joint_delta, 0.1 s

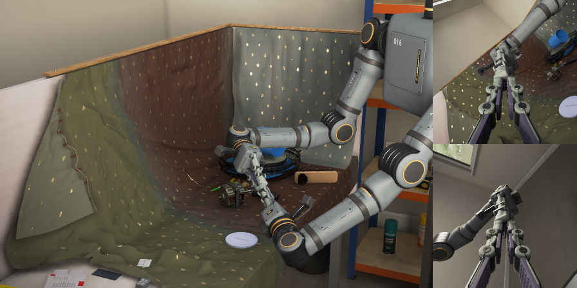R joints 15 7 79 82 -88 165, 519 -44 278, 7 97 -24, 32 -25 -91, 6. L joints 34 0 29 101 -100 -165, 521 -8 269, -7 -97 24, -67 -14 -73, 6. Torso joints 851. Camera 1111 1415 906, -29 -90 -31, -95 31 -1

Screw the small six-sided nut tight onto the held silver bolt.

R500501500500500504515 L500500502500501496494
